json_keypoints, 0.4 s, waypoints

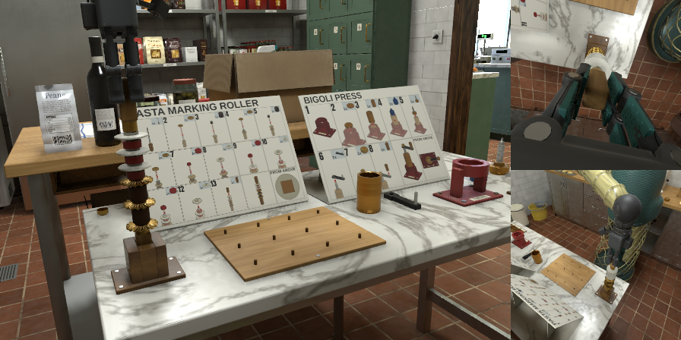R 648 451 324, 0 0 -100, -98 -20 0, 27. Camera -57 331 373, 96 -11 -27, -13 -99 -4
{"arm": {"points": [647.6, 451.4, 444.0, 670.9, 456.1, 324.1, 624.9, 446.6, 324.0]}}

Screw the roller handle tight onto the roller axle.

{"arm": {"points": [646.8, 451.4, 448.5, 682.9, 457.8, 328.6, 611.3, 444.9, 328.4]}}
